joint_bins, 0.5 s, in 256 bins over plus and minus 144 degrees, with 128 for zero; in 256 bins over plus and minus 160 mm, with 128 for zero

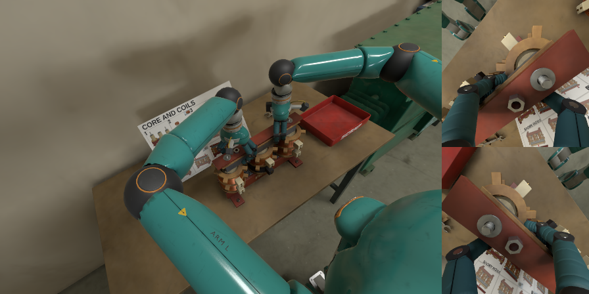R joints 99 47 -70 88 94 -94 -75, 512 -101 192, -5 -1 -100, -74 67 3, 50, tips 0 -35 145, 12 22 146, -12 43 146. L joints 112 46 -89 86 106 -82 -75, 512 84 191, -6 1 -100, 73 69 -3, 52, tips 0 37 145, 12 -21 146, -12 -42 146. Torso joints 450. Base. Camera 153 271 755, 60 -22 -77, -52 -84 -16

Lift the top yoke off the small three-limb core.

128 128 128 128 128 128 130 71 128 128 128 128 128 128 128 128 128 128 128 128 128 128 128 129 74 128 128 128 128 128 128 128 128 128 128 128 128 128
